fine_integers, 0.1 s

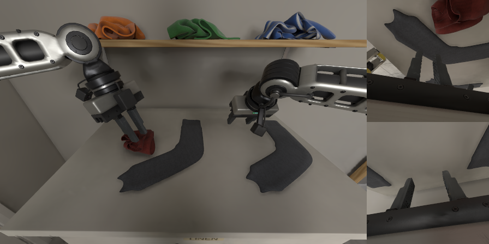R 521 -197 879, 57 -1 -82, 1 100 0, 55. L 403 118 912, -4 -33 -94, 88 -47 13, 22. Base. Head 0 32. Camera 130 0 1118, 85 0 -53, 0 -100 0
52139,-19666,87901,64,25309,-85,5477,40279,11794,91161,24607,14449,-2975,2167,0,0,0,-14,5597

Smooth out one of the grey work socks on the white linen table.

52339,-20318,87800,66,25311,-83,4977,40078,10739,91014,24727,14280,-2862,4067,-2,0,-1,-14,5603
